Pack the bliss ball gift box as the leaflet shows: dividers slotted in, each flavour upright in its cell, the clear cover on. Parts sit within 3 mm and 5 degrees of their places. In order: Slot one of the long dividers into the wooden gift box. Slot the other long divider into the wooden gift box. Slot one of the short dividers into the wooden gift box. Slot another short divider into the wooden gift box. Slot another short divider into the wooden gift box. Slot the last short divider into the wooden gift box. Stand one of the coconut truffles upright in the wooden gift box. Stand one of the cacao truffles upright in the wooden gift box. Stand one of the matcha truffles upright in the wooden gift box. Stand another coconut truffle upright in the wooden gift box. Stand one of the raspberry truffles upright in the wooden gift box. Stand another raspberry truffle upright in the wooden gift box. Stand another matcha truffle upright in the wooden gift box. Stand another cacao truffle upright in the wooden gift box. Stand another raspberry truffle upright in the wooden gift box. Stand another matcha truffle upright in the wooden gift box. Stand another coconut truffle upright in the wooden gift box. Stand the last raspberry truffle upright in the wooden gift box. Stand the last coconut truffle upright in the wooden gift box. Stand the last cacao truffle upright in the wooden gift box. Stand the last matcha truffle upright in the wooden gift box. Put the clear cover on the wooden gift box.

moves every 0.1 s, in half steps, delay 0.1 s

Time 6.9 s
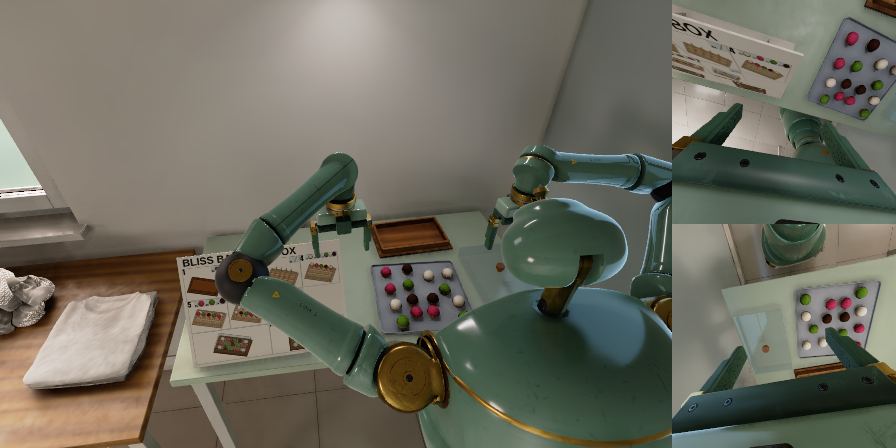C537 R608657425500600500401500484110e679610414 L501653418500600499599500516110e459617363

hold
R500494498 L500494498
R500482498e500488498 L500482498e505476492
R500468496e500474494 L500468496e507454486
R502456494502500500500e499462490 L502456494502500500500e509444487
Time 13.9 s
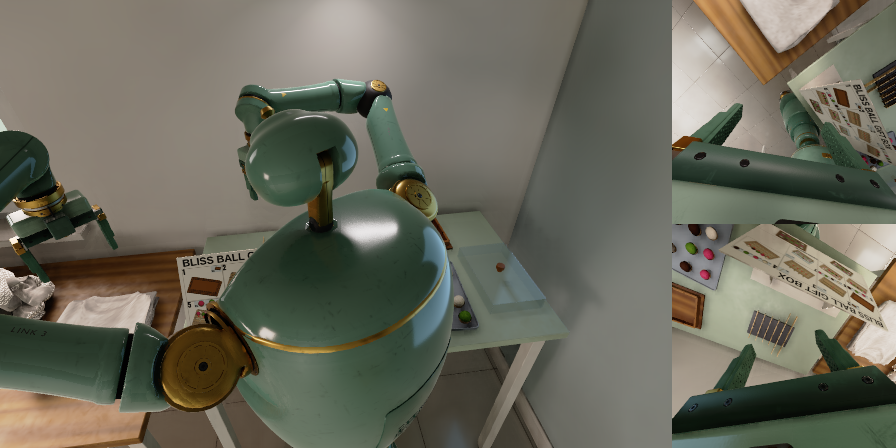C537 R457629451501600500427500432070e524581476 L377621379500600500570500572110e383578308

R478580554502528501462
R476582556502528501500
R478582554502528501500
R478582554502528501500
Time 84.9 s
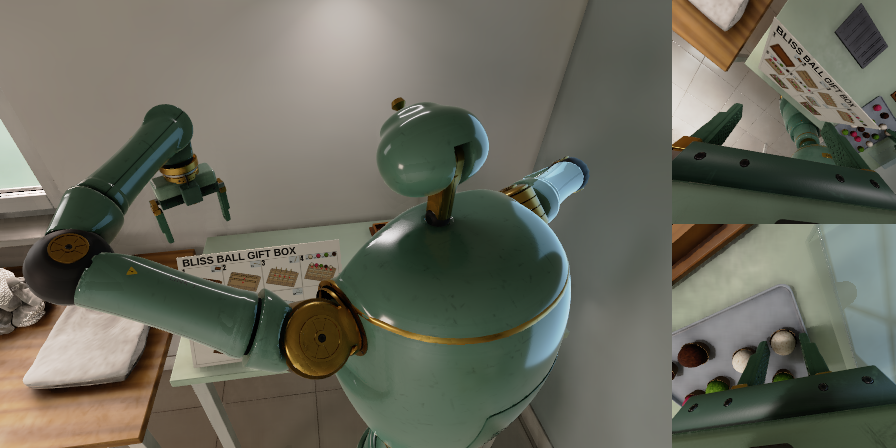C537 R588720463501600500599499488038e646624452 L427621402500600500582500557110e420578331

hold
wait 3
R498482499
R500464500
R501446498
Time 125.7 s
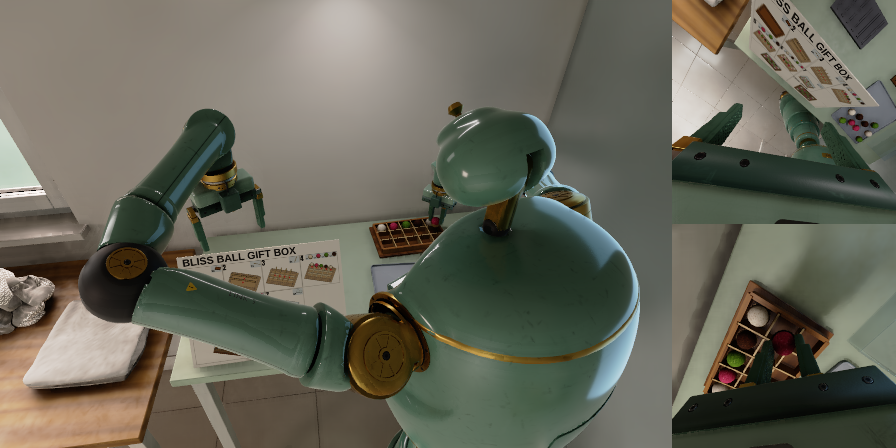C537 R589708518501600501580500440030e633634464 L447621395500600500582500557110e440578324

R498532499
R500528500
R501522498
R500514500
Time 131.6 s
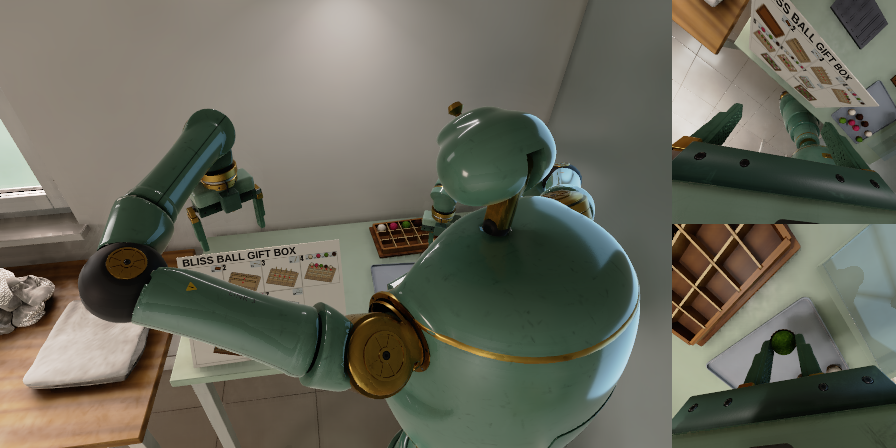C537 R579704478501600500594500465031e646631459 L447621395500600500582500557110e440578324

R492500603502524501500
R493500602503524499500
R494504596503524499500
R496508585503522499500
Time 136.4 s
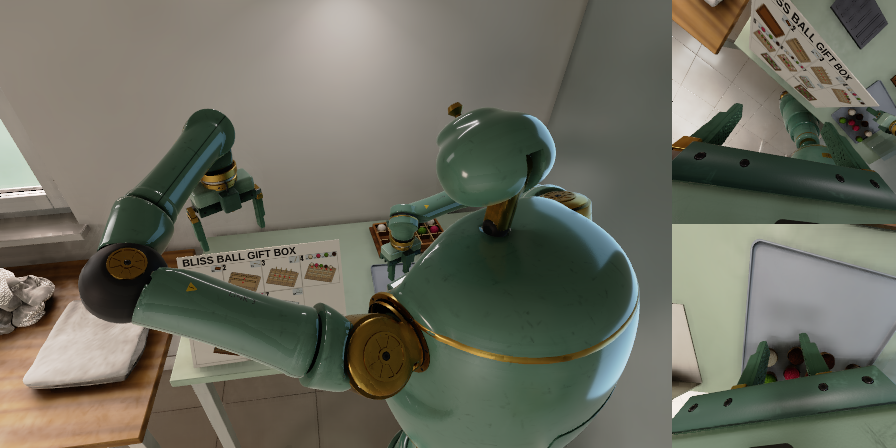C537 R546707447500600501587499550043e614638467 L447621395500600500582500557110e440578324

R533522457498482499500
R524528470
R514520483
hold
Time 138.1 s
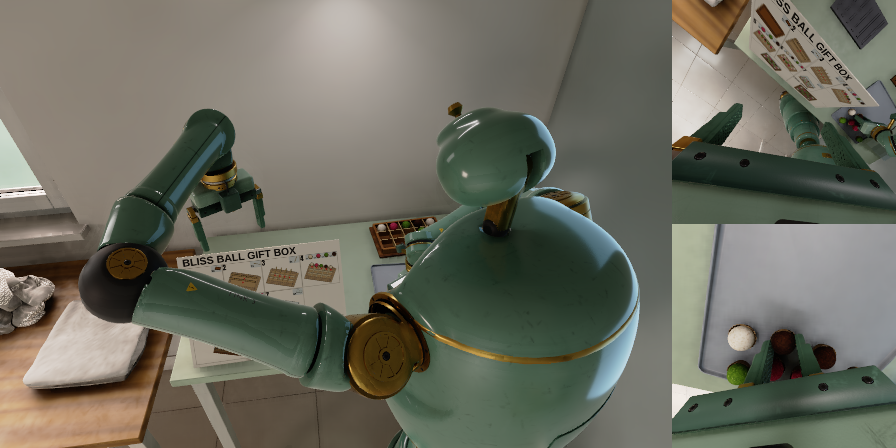C537 R555720437500600501579500562031e618645464 L447621395500600500582500557110e440578324

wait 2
R502482501
R502464501
R501452498501500498500
R501444503
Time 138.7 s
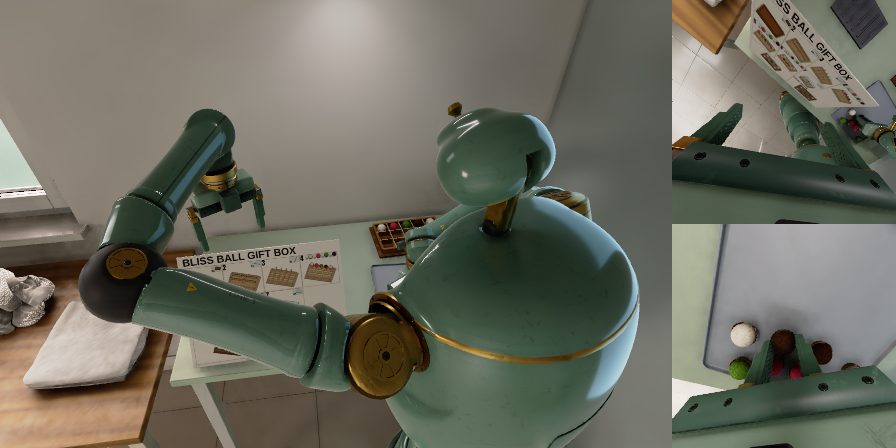C537 R555717437500600501579500562031e619643464 L447621395500600500582500557110e440578324

R504444534500498500500
R509454565500496500500
R512472585500492500500
R512488596500490500500
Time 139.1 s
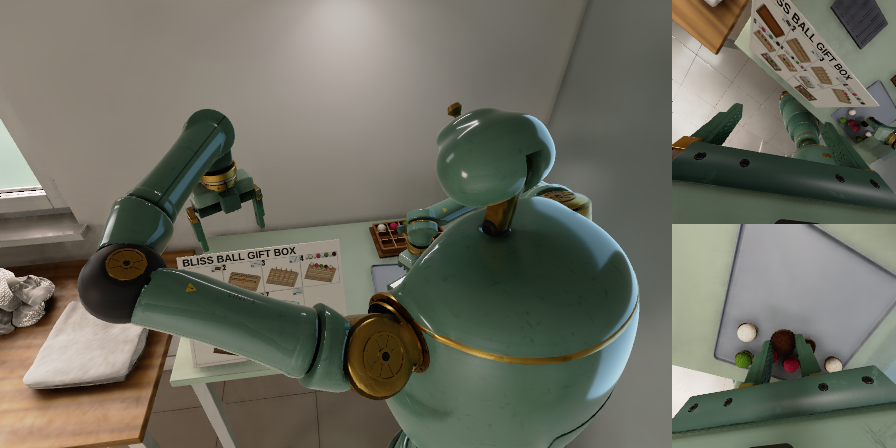C537 R556705444500600501578499563031e623635466 L447621395500600500582500557110e440578324

R513496599500490500500
R513498599500490500500
R513498599500490500500
R513498599502490501500
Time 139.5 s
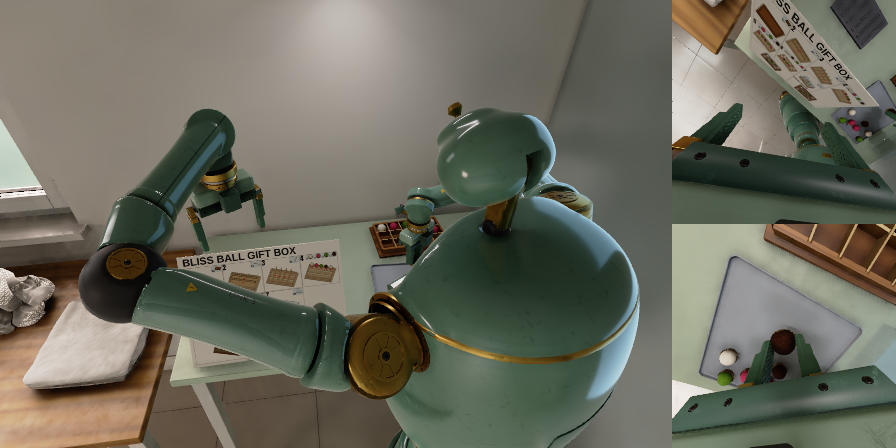C537 R559704466501600501572499569031e628630466 L447621395500600500582500557110e440578324

R513498599503492499500
R514500597503492499500
R514500597502490501500
R514500597502490501500
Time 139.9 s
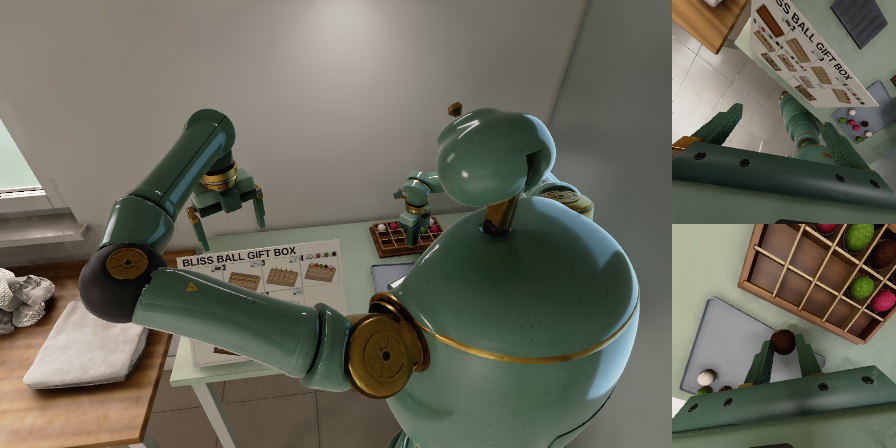C537 R562704488501600501567499574031e627628467 L447621395500600500582500557110e440578324

R512504596502490501500
R511510591500490500500
R508518567501492498500
R505522540
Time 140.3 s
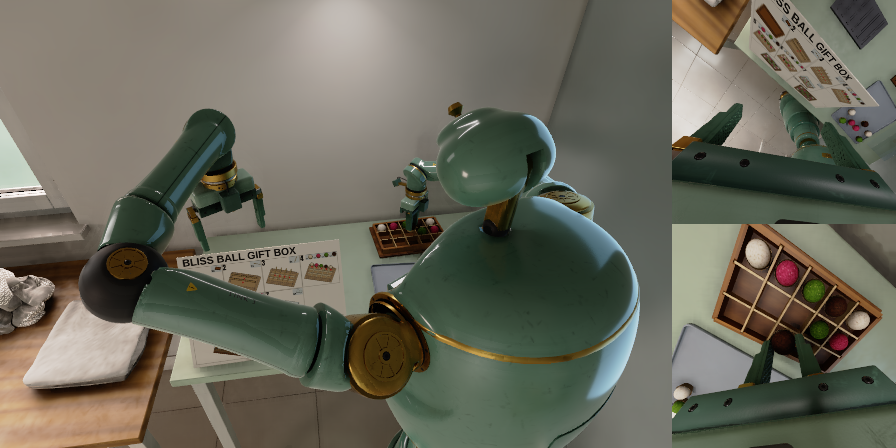C537 R565705509500600500561500579031e620629468 L447621395500600500582500557110e440578324

R504516518
hold
hold
R499498497502500501500
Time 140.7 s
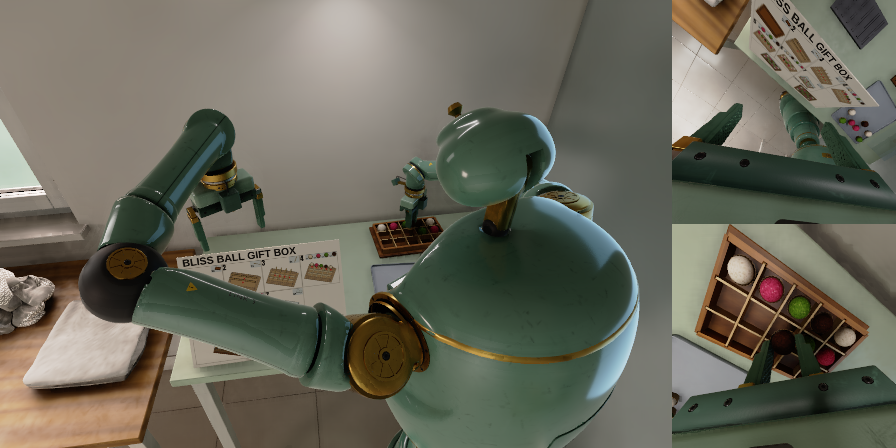C537 R565708515501600501560499580031e616631468 L447621395500600500582500557110e440578324

hold
hold
R501514498
R500528496
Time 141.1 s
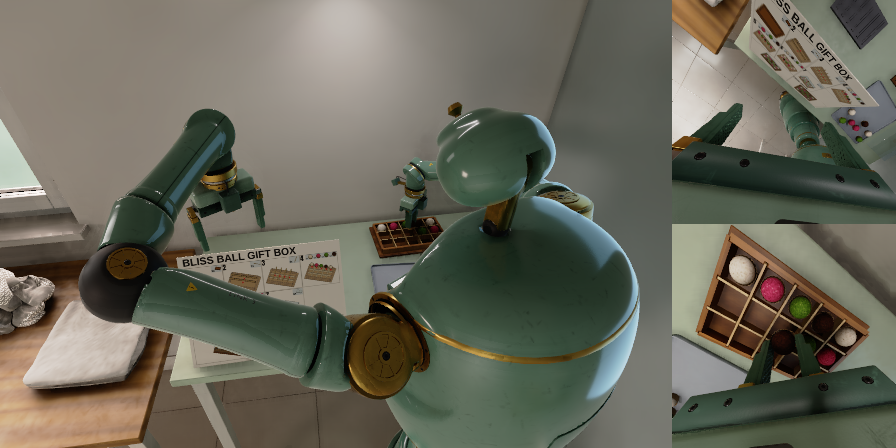C537 R565708514500600502560498580031e617630468 L447621395500600500582500557110e440578324

R500532496
R501528498
R500522500
R500516500
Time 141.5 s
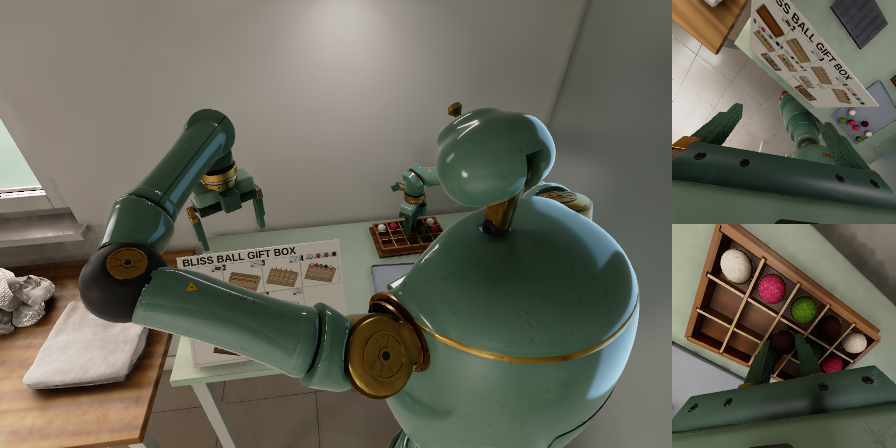C537 R565715514501600501560499580031e615634468 L447621395500600500582500557110e440578324

hold
hold
hold
R501500498500500500507
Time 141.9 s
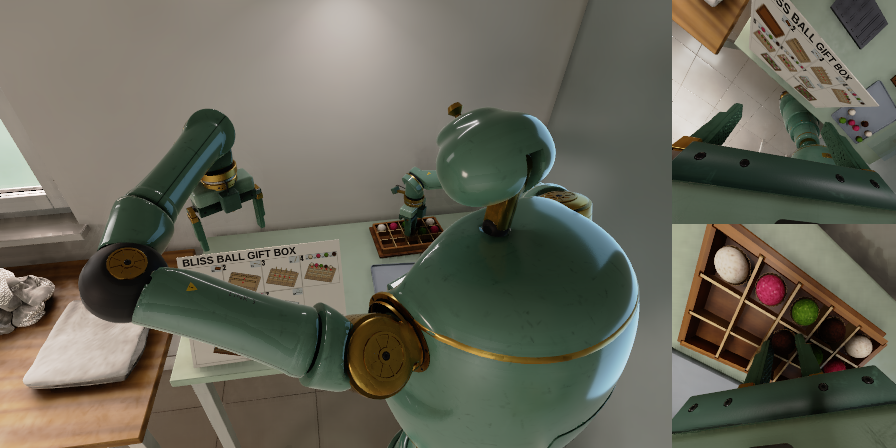C537 R565717514500600501560499580031e614635467 L447621395500600500582500557110e440578324

hold
hold
hold
R500496500500500500504
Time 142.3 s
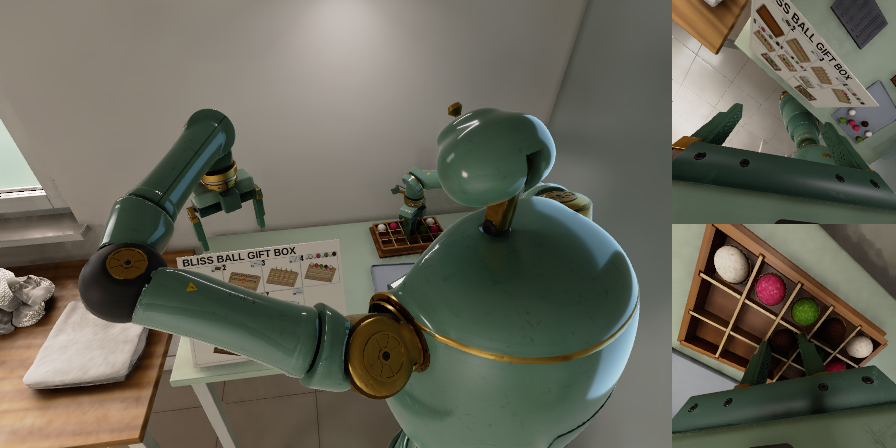C537 R565717514500600501560499580038e614635467 L447621395500600500582500557110e440578324

R500482500
R500466496497500501500
R493460480
R486462460498498499500
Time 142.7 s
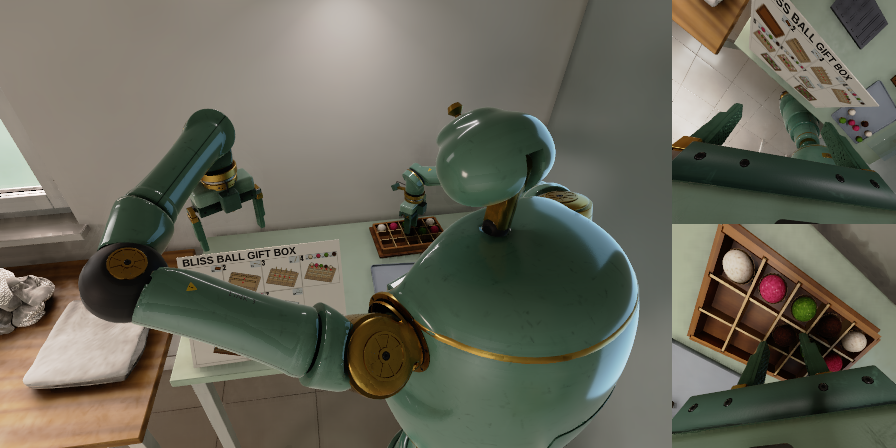C537 R565712513500600500560500580042e615633468 L447621395500600500582500557110e440578324

R480472445498484499500
R477486434498470499500
R469494421498466499500
R466498410498466499500
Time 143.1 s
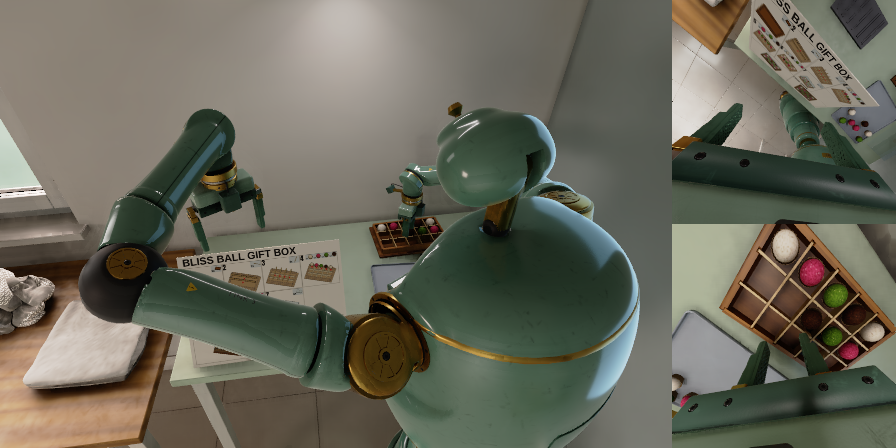C537 R560707500501600500547500588042e620629468 L447621395500600500582500557110e440578324

R466500401498464499500e497494501
R470500398500464500500e495492502
R476500397500466500500
R484500394498466499500
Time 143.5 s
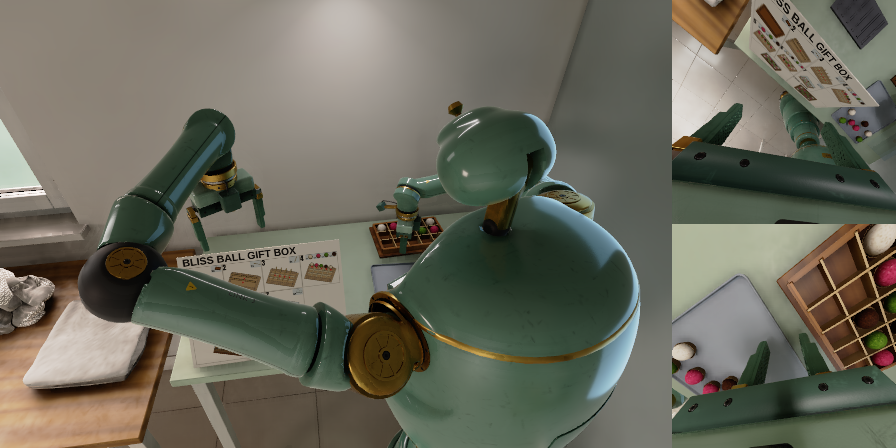C537 R553707479501600501522499598042e620628468 L447621395500600500582500557110e440578324

R491500394498464499500
R497500395498464499500
R504500395497466501500
R513502395498466499500
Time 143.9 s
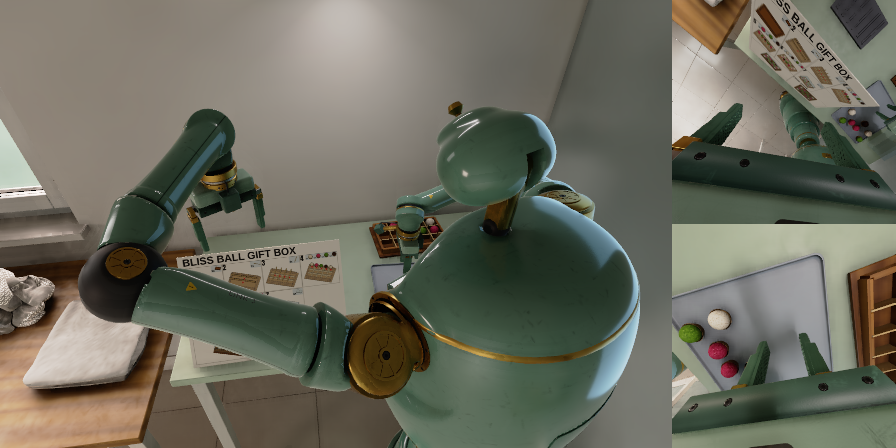C537 R551707456501600501495499600042e618629469 L447621395500600500582500557110e440578324

R516502401498466499500
R514502409498466499500
R513506420500468500500
R512512433500474500500
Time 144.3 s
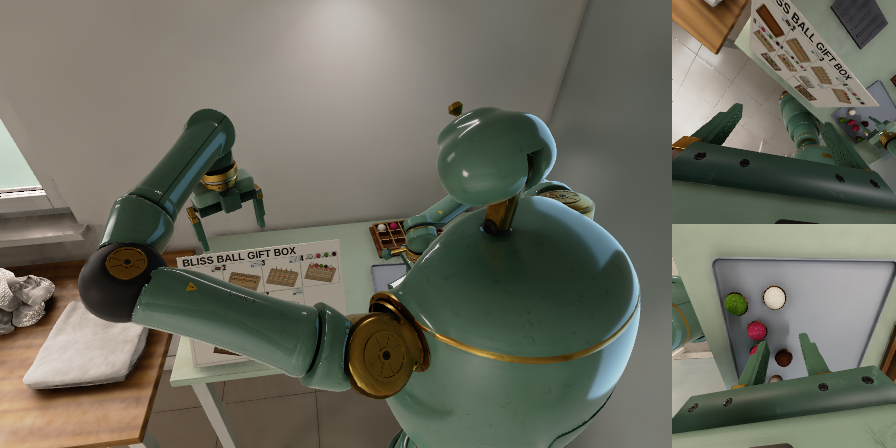C537 R554708435501600501470499595042e614630469 L447621395500600500582500557110e440578324

R511522449498486499500
R506528464
R503518483
R501506494
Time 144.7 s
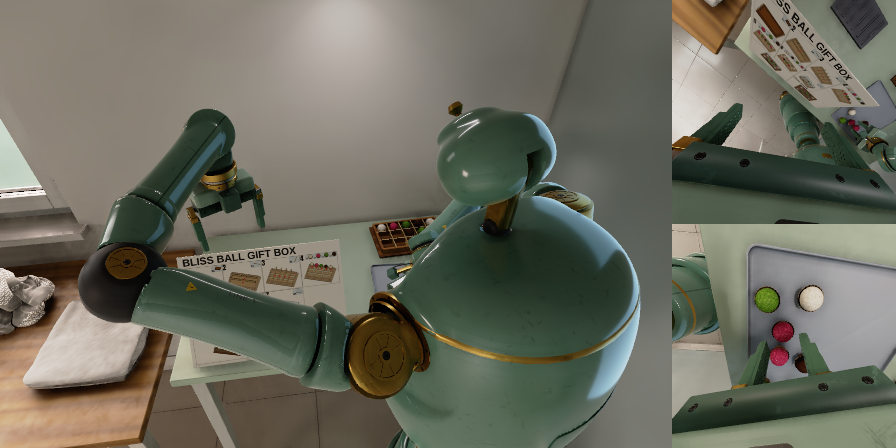C537 R556712425501600500461500592042e609635468 L447621395500600500582500557110e440578324

hold
hold
R501518503
R501534503
R500534500
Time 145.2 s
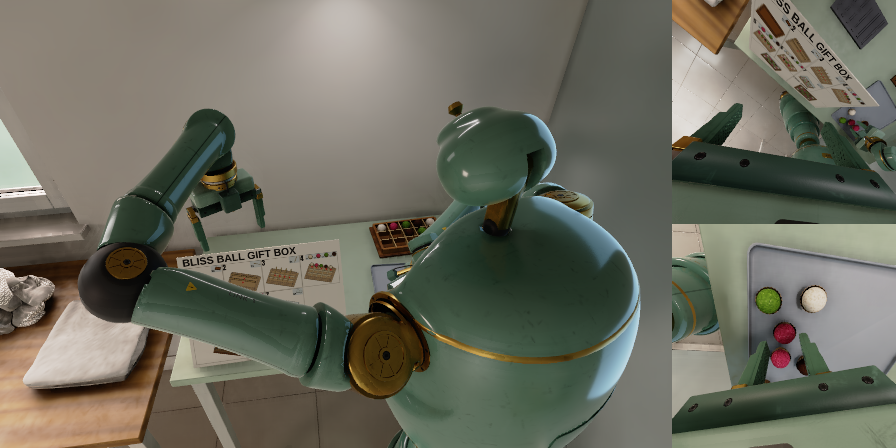C537 R556714425501600500461500592042e609636467 L447621395500600500582500557110e440578324

R500524500
R501514498
hold
hold
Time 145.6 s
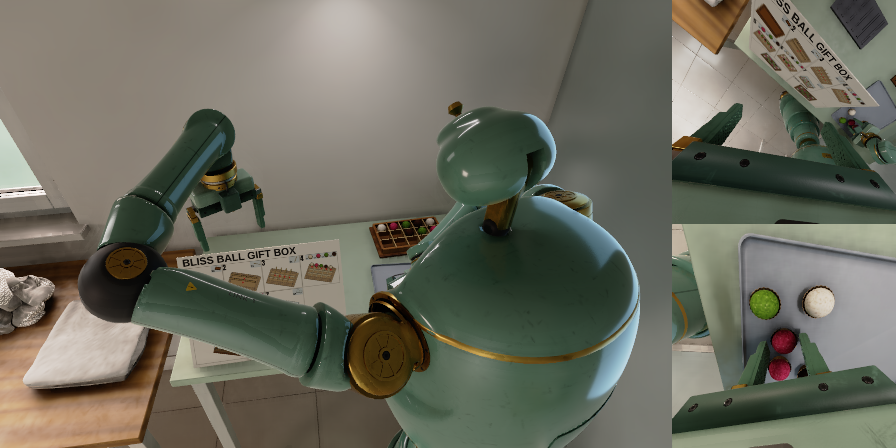C537 R556720425501600500461500592042e609640466 L447621395500600500582500557110e440578324

R500498500500500500486
hold
hold
hold
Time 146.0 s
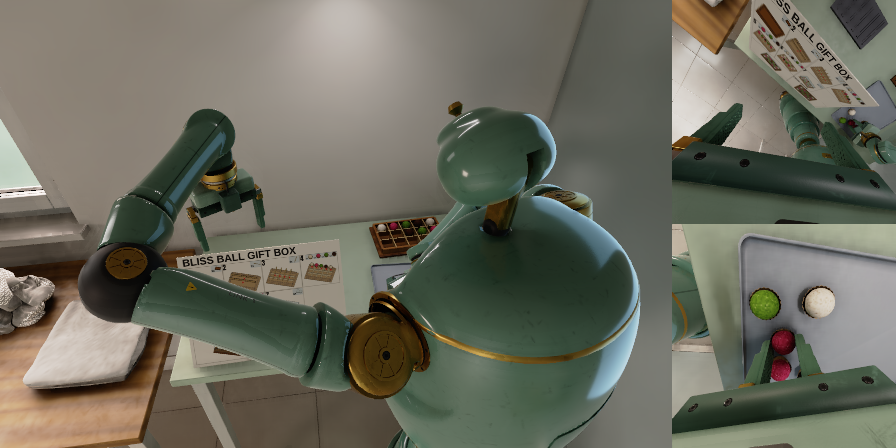C537 R556720425501600500461500592031e609640466 L447621395500600500582500557110e440578324

hold
hold
R500482500
R500462500
R499444502502500501500
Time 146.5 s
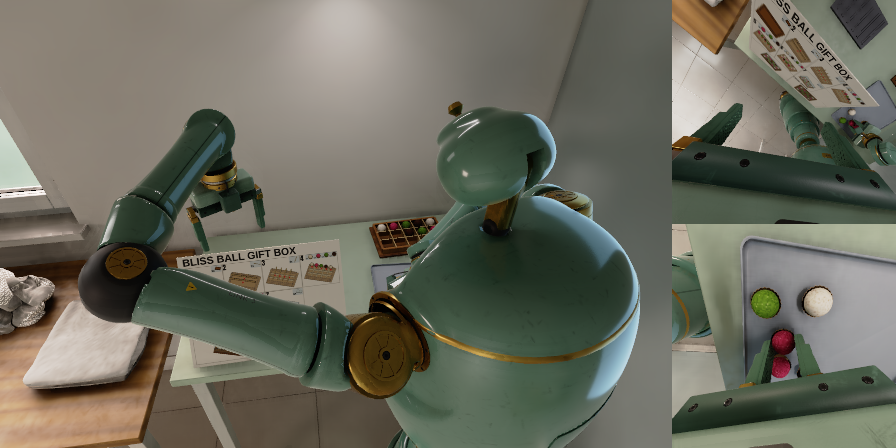C537 R556717425501600500461500592030e609639466 L447621395500600500582500557110e440578324

R499434511502498501500
R493446544500492500500
R486464582500486500500
R484482601500482500500
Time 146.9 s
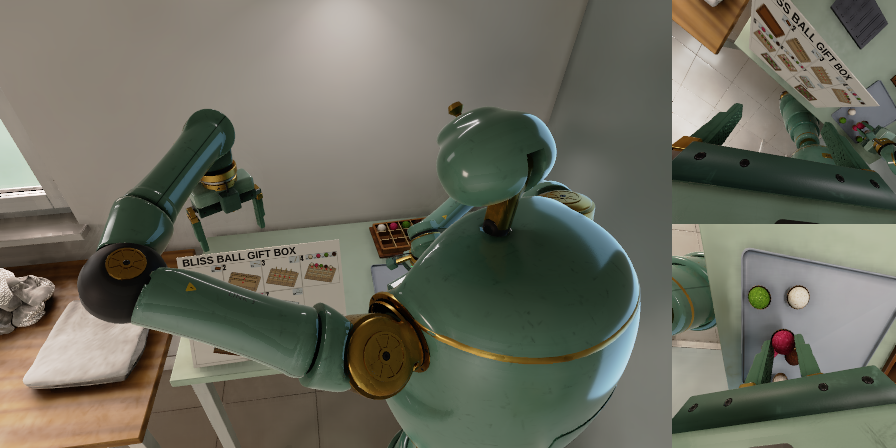C537 R555705432500600501457499590030e612630469 L447621395500600500582500557110e440578324

R483492608500480500500
R483496608500480500500
R481498607499482502500
R483498608500482500500
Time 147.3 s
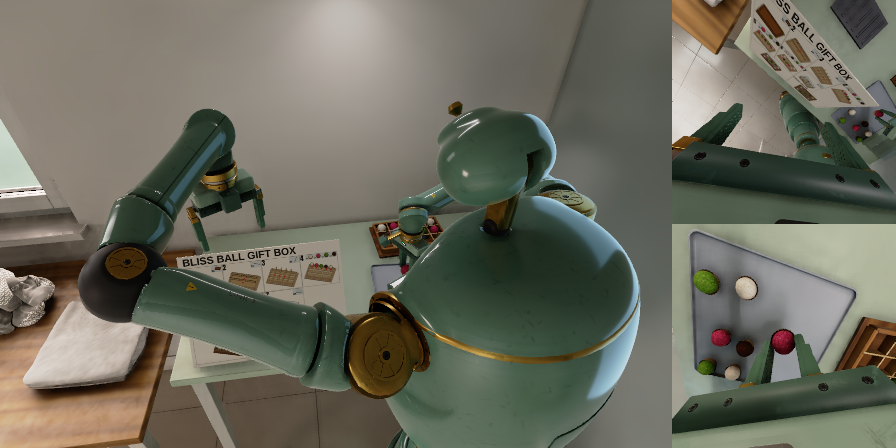C537 R551704455501600501444500583030e617624469 L447621395500600500582500557110e440578324

R483498608502480501500
R484498606502480501500
R484498606502482501500
R482498605502480501500
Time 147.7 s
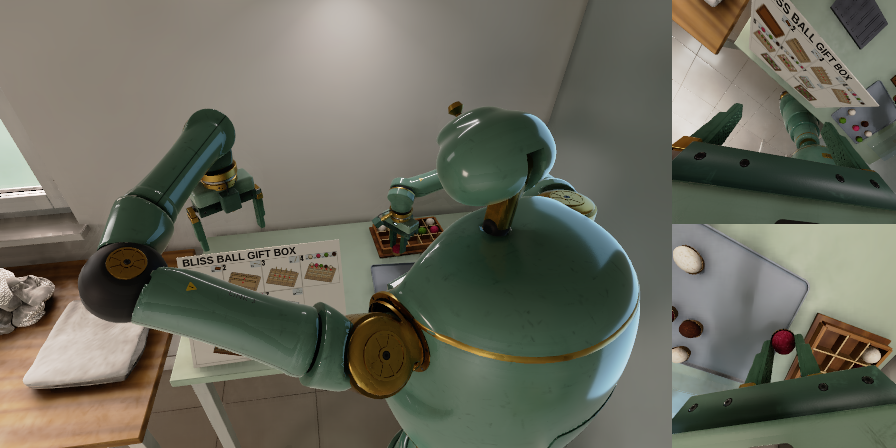C537 R547704479500600500433500574030e614622470 L447621395500600500582500557110e440578324

R482500605502480501500
R483504603502478501500
R485510592502478501500
R489518569
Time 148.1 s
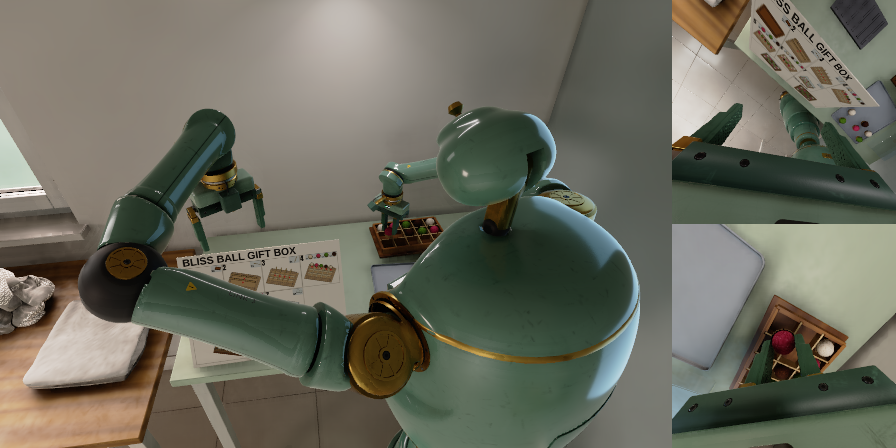C537 R544705502500600500422500563030e604623470 L447621395500600500582500557110e440578324

R492524543503496499500
R495518520
hold
hold
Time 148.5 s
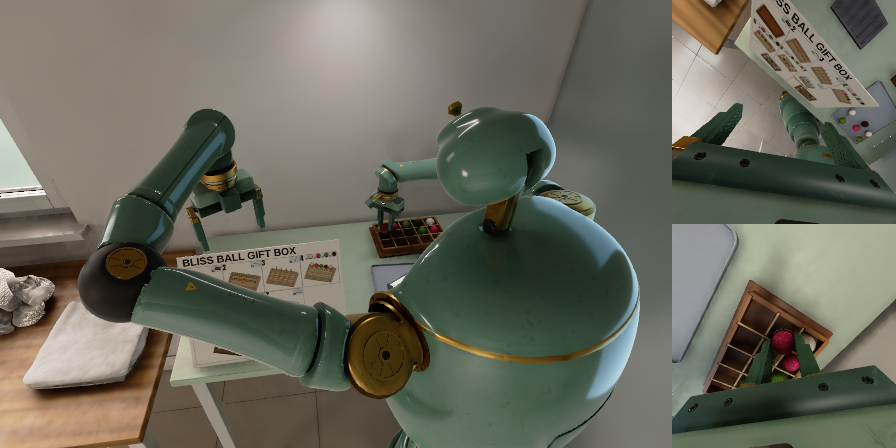C537 R542708511500600500420500560030e594627468 L447621395500600500582500557110e440578324

hold
hold
hold
R502514501
R503528502
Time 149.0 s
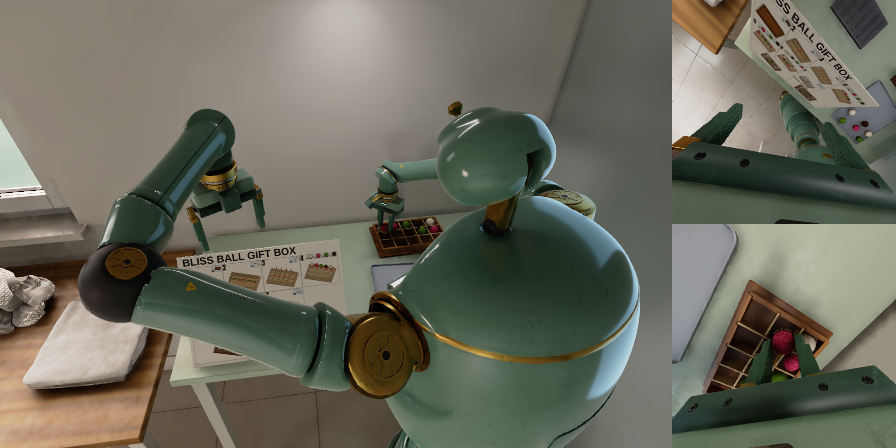C537 R542708511500600501420500560030e595627468 L447621395500600500582500557110e440578324

R502532501
R500530500
R501522498
R501516498500500500500
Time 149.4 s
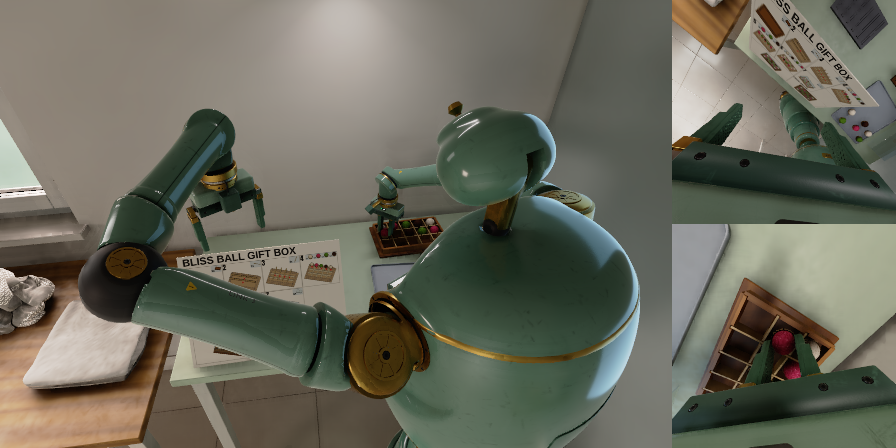C537 R542715511500600501420500560030e592632467 L447621395500600500582500557110e440578324

hold
hold
hold
R498500499
R498500499500500500508
